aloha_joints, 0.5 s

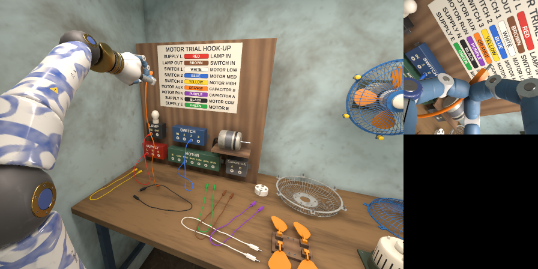R joints -30 -16 0 78 -36 51 90, 480 115 526, 97 4 -24, 17 -84 52, 1, tips 0 -9 133, 5 3 130, -8 6 133. Torso joints 327. Base. Camera -66 -306 547, 88 35 -33, 37 -93 2
[-0.528, -0.287, 0.001, 1.355, -0.623, 0.883, 1.563, 0.01, 0.000, -0.009, 0.133, 0.005, 0.003, 0.130, -0.008, 0.006, 0.133, 0.327, 0.000, 0.000, 0.000]

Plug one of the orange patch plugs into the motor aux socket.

[-0.475, -0.204, 0.087, 1.118, -0.724, 0.920, 1.613, 0.00, 0.000, -0.003, 0.129, 0.000, 0.000, 0.127, 0.001, -0.001, 0.126, 0.327, 0.000, 0.000, 0.000]
